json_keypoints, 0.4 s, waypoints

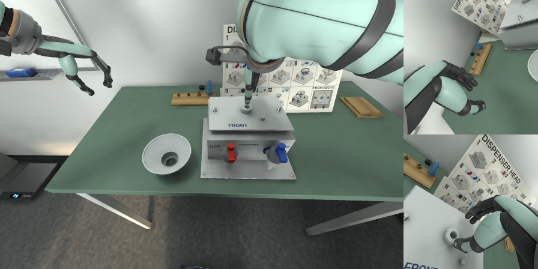R 594 -45 177, 5 -2 -100, 98 -21 5, 40, tips 13 12 104, 20 65 105, 6 65 106. L 529 314 221, 0 0 -100, -91 42 0, 28, tips 12 -19 105, 20 -59 105, 6 -60 106. Base. Camera 259 16 389, 65 14 -75, 15 -99 -5
{"right": {"points": [588.1, -42.9, 297.0, 564.4, -38.8, 175.7, 622.8, -51.3, 178.6], "thumb": [13.0, 12.4, 104.5], "index": [20.1, 65.0, 105.4], "middle": [5.6, 64.6, 105.7]}, "left": {"points": [528.4, 314.4, 341.1, 507.1, 324.3, 221.0, 550.7, 304.0, 221.2], "thumb": [12.3, -18.9, 104.6], "index": [20.1, -59.4, 105.3], "middle": [5.8, -59.9, 105.5]}, "base": [0.0, 0.0, 0.000]}

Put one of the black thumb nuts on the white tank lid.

{"right": {"points": [588.2, -42.9, 317.1, 564.7, -38.9, 195.8, 622.6, -51.2, 198.6], "thumb": [12.9, 13.2, 104.7], "index": [20.0, 65.3, 105.5], "middle": [5.6, 64.8, 105.8]}, "left": {"points": [528.6, 314.2, 340.8, 507.3, 324.1, 220.7, 550.9, 303.7, 220.9], "thumb": [12.5, -18.7, 104.6]}, "base": [-0.1, 0.2, 0.000]}
